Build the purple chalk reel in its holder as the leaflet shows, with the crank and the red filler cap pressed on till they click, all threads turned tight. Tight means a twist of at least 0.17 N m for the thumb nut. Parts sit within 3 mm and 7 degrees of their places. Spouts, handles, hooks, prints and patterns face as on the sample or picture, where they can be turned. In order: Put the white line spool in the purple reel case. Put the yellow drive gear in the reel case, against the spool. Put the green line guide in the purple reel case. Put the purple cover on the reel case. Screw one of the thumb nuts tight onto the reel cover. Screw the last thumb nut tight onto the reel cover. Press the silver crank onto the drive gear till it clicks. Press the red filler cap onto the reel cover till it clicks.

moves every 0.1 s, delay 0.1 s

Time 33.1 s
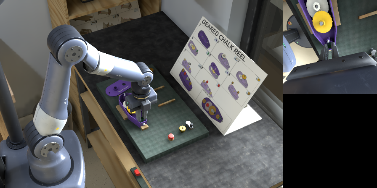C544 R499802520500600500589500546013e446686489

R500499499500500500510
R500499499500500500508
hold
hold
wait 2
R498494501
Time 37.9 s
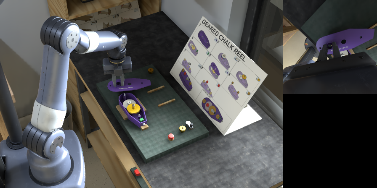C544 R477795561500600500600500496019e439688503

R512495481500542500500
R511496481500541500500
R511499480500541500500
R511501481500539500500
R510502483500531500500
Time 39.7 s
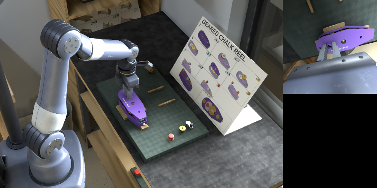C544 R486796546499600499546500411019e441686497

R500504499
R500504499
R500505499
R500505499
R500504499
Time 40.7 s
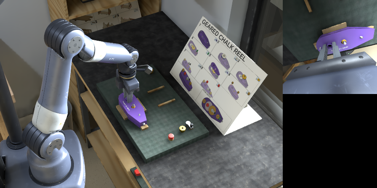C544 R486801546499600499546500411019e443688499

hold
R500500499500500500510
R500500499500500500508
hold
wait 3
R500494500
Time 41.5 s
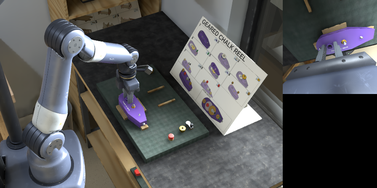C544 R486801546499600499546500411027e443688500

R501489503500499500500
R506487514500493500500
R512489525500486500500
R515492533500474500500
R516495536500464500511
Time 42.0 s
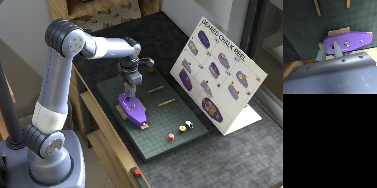C544 R489796552499600499555500417027e444689502

R517497538500459500500
R518498537501458500500
R518500537501457500500
R517501537501458500500
R517503538501457499500
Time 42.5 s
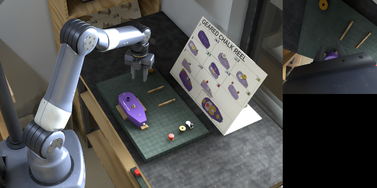C544 R500795574499600499599500484038e453701518

R517504537501459499500
R516507536501462500500
R515511533501467500500
R510513522500479499500
R505512511500490499500
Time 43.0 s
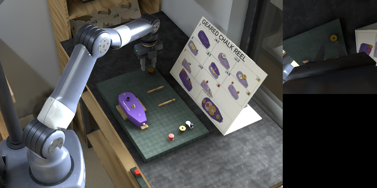C544 R509799594500600500587501550038e461716531

R501507503
R500502500501499500500
hold
hold
hold
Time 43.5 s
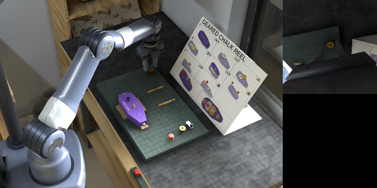C544 R510802596500600500584500555038e462718532

hold
hold
R499498498
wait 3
R500505499
R501510499
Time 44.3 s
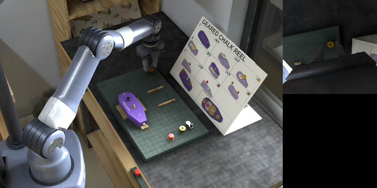C544 R510802596500600500584500555038e461717531

R501511498
R500509498500500500476
R499505499
hold
hold
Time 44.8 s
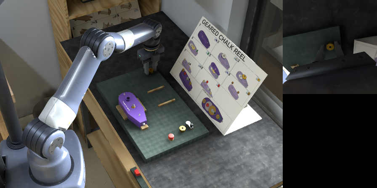C544 R510807596500600500584500555023e462719532

hold
hold
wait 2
R499493499
R498487498
R495479493500496500500
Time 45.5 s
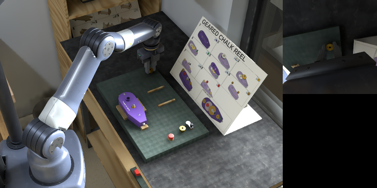C544 R510805595500600500584500555022e462718532

R491474486500489500500
R486473477500478500500
R481477471500469500500
R478482467500464500500
R477486465500462500500
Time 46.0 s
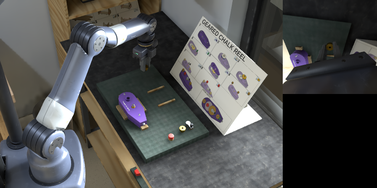C544 R502793583500600500552500586022e454703521

R477490464500462500500
R476493464500461500500
R476495464499461500500
R476497464499462500500
R476499464500462500500
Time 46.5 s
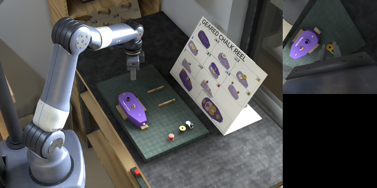C544 R489790565500600500483500598022e444691506

R478501465500463500500
R483502474500472500500
R489502483500481500500
R495501491500490500500
hold
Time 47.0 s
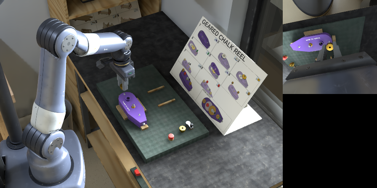C544 R481791553500600500442500581022e437686498

hold
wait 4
R501500500
R502502500
R503504500
R504504501
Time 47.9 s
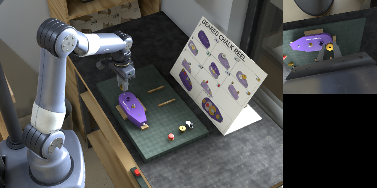C544 R481792553500600500441500581022e438686499

R503503501
R501503500
R499504499
R499504498
R500504498
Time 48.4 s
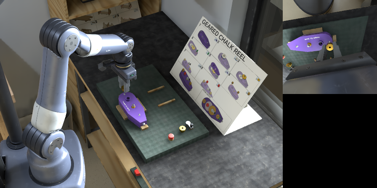C544 R482794554500600500441500581022e439687500

R500504499
R500504499
R500504499
R500504499
R499503499
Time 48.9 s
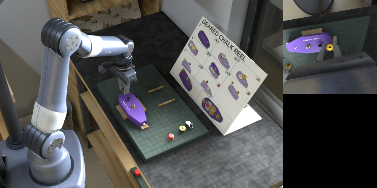C544 R482797554500600500441500581022e440688501

R499502499
R500501499500500500504
hold
hold
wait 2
R500500499499523500500
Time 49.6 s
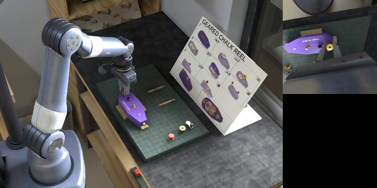C544 R482798554500600500441500581021e440688501

R500500499499546501500
R500500499500554501500
R499500499500556500500
R499500499500556500500
R499500499500555501500
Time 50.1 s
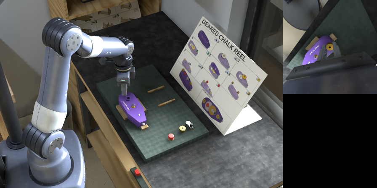C544 R482798554501600499522500598021e440688502

R500500499501555501500
R500499499501556501500
R500499498500556501500
R500500499500555500500
R499500499500556500500
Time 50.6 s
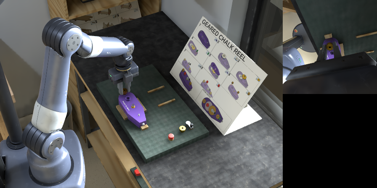C544 R482798553500600499595500532021e441688502

R499499499501556501500
R500499499501555501500
R500499499500555501500
R499500499500555500500
R499500499500555500500
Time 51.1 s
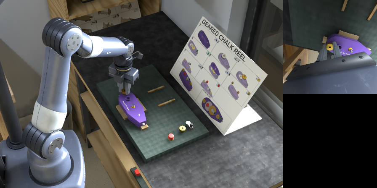C544 R482798554500600499576500435021e441688502

R499499499501556501500
R500499499501555500500
R500500499500555500500
R500500499500555501500
R500499499501556500500
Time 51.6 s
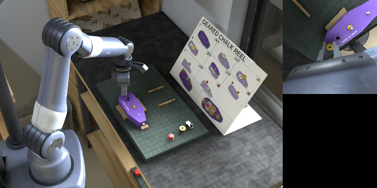C544 R482798554500600499483499401021e441688502

R500499499501556500500
R500499499501555500500
R500500499500556500500
R499500499500555501500
R499499499501555500500
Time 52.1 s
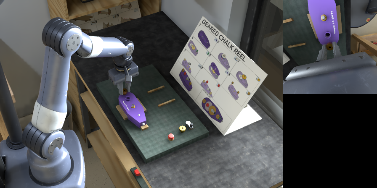C544 R482798554500600500410500456021e441688502

R500499499500556500500
R500499499500551500500
R500499499500532500500
R500499499500512500500
hold
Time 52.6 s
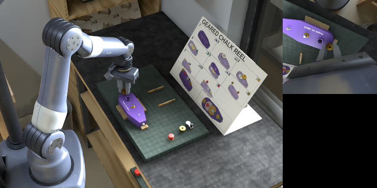C544 R482798554500600500410500543021e441688502

hold
R500499499500477500510
R500499499500454500509
R500499499500445500500
R500500499500445500500
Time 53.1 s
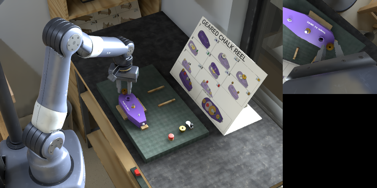C544 R482798554500600499400500502031e441688502

R499500499500444500500
R499499499500445500500
R500499499501445500500
R500499499501444500500
R500500499500445500500
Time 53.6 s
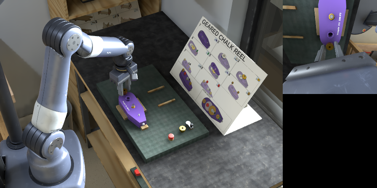C544 R482798554500600500448500415030e441688502

R500500499500444500500
R500499499500444500500
R500499499500445500500
R500499499500444499500
R500499499500445500500
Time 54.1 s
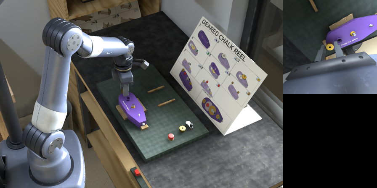C544 R482798554500600500547500412030e441688502

R499499499500444500500
R500500499500444500500
R500500499500444500500
R500499499500445500500
R499499499500444500500
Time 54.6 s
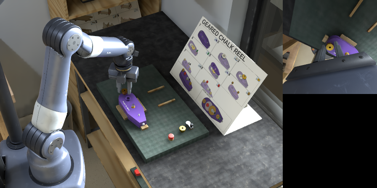C544 R482798554500600499600500496030e441688502

R499499499500444500500
R500499498500444500500
R500499499501445500500
R500500499501445500500
R500500499500445499500
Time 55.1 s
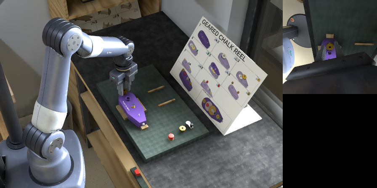C544 R482798554499600500553500585030e441688502

R500499499500444499500
R500499499500444500500
R500499498500444500500
R500500499500452500486
R500499499500491500500
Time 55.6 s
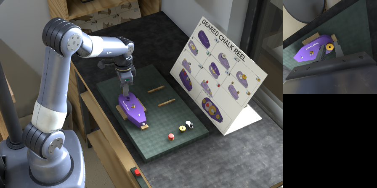C544 R482798554500600500463500593030e441688502

R500499499500532500500
R499499499500552500500
R499499499500556500500
R500499499500556500500
R500499499501556500500
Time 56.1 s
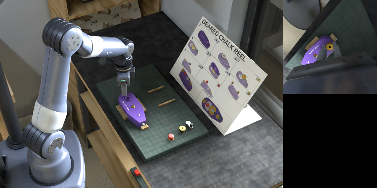C544 R482798554500600499519501598022e441688502

R500499499500556500500
R500499499500556500500
R500499499500556500500
R500499499500555500500
R500499499500556500500
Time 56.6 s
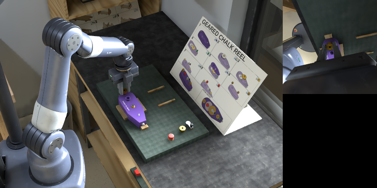C544 R482798554500600500595500533021e441688502

R500499499500555500500
R500499499500556500500
R500499499500555500500
R500500499500556500500
R500500499500555500500
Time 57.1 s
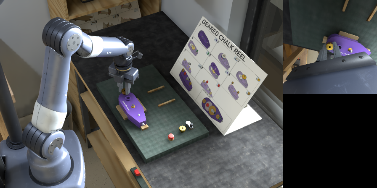C544 R482798554500600499576500435021e441688502

R500500499500555500500
R500500499501556500500
R500499499501556500500
R500499499500556500500
R500499499500555500500
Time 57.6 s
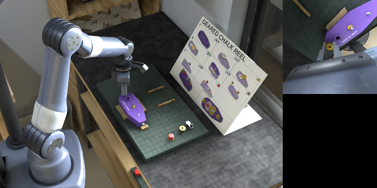C544 R482798554500600500483500402021e441688502

R500500498500556500500
R500499498501556500500
R500499499500555500500
R500500499500556500500
R500500499500556500500
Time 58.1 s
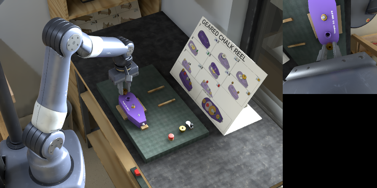C544 R482798554500600499406500465021e441688502

R500499499501557500500
R500499499500552500500
R499499499500533500500
hold
hold
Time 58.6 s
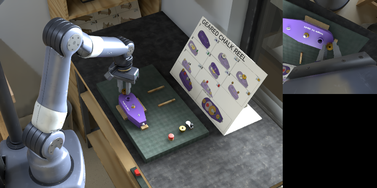C544 R482798554500600500410500544021e441688502

R500499499
R500499499500496500510
R500499499500477500508
R500499499500456500500
R500500499501447500500
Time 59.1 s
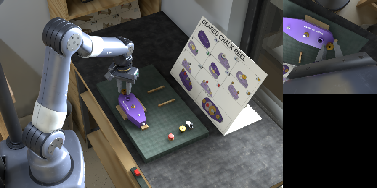C544 R482798554500600499402500521029e441688502

R500500499501445500500
R500499499500444500500
R499499499500444500500
R499499499500444500500
R500499498500445499500
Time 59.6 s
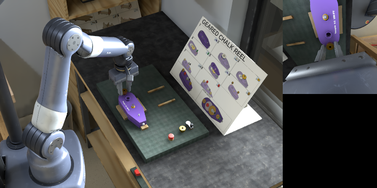C544 R482798554500600500432499427029e441688502

R500499499500445500500
R500500499500444500500
R500500499500444500500
R500499498500445500500
R500499499500445500500
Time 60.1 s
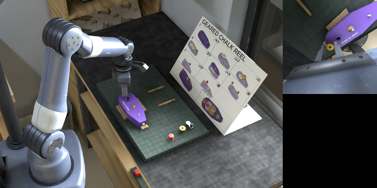C544 R482798554500600500528500404029e441688502

R500499499500444500500
R499499499500444500500
R500499499500444500500
R500500499500445500500
R500500499500444500500
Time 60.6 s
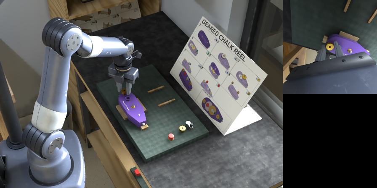C544 R482798554500600500597500476029e441688502

R500499499500444500500
R500499499500445500500
R500499499500445500500
R500500499500445500500
R500500499501444500500
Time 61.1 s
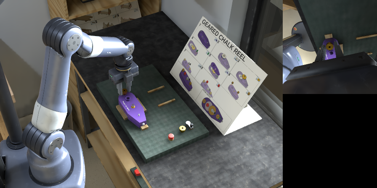C544 R482798554500600499570501571029e441688502

R500499499501444500500
R499499499500444499500
R499499499500444499500
R500499499500444500500
R500499498500452500487
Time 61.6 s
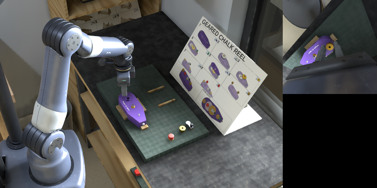C544 R482798554500600500473500596029e441688502

R500500499500491500500
R500500499500532500500
R500500499500552500500
R500500499500556500500
R500500499500557500500
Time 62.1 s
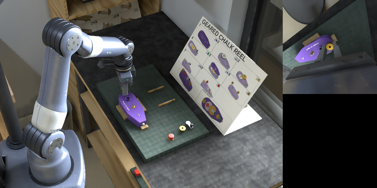C544 R482798554500600499498501600022e441688502

R500500499501556500500
R500500499501555500500
R500500499500555500500
R500500499500555500500
R499500499500555500500
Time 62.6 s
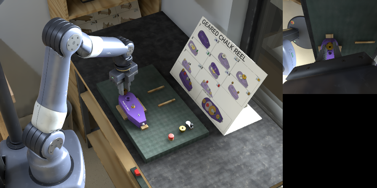C544 R482798554500600500586500552022e441688502

R499500499500555500500
R500500499500555500500
R500500499501556500500
R500500499501556500500
R500500499500556500500
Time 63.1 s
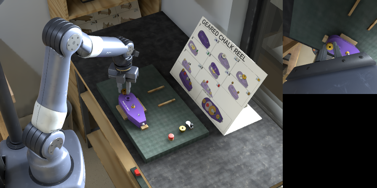C544 R482798554500600500588500452022e441688502

R500500499500555501500
R500500499500556500500
R500500499500556500500
R500499499501555500500
R500499499501556500500
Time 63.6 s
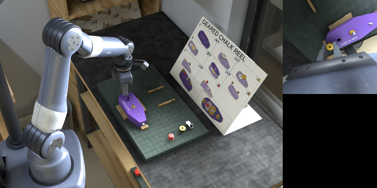C544 R482798554500600499504499400022e441688502

R500500499500556500500
R499500499500556500500
R499500499500555500500
R500499499500556500500
R500499499501556500500
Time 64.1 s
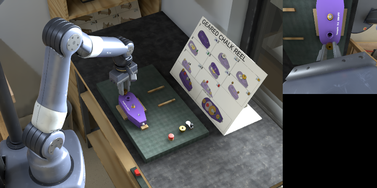C544 R482798554500600499416500446022e441688502

R500499499501556500500
R500500499500556500500
R500500499500552500500
R499499499500533500500
hold
